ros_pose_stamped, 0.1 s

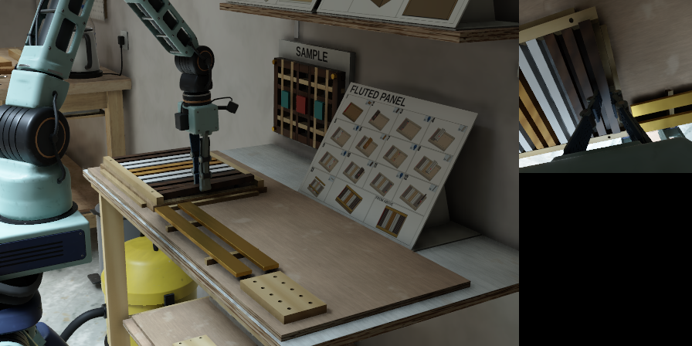R 441 162 921, 4 -1 -100, 0 -100 1, 19. Base. Camera -220 -1288 1418, 47 83 -29, 87 -49 0
pose: {position: {x: 0.4415, y: 0.1621, z: 0.9214}, orientation: {x: 1.000, y: 0.000, z: 0.019, w: 0.004}}
gripper: {position: 0.0186}
base: {forward: 0.0000, left: 0.0000, turn_left: 0.000}

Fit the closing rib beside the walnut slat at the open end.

pose: {position: {x: 0.4422, y: 0.1625, z: 0.9161}, orientation: {x: 1.000, y: 0.001, z: 0.010, w: 0.003}}
gripper: {position: 0.0077}
